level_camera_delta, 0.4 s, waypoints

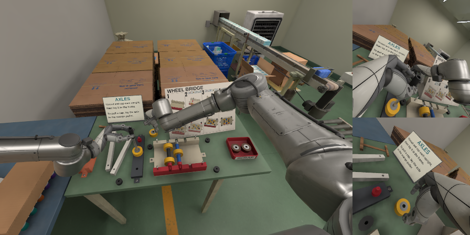R -137 600 549, 0 100 0, -60 0 80, 38, tips 12 13 134, 17 88 135, 7 47 80, -11 44 71. L -199 480 400, 85 40 33, 37 -1 -93, 12, tips 16 -36 134, 26 -63 135, 7 -65 135, -11 -47 60. Base. Camera 665, 0 69 72, 100 0 0

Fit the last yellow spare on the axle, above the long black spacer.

R499540501500500500501t500500500i500500500m500500500r500500500 L500513500500500500489t496483494i498507498m500508496r500500500 B500500500
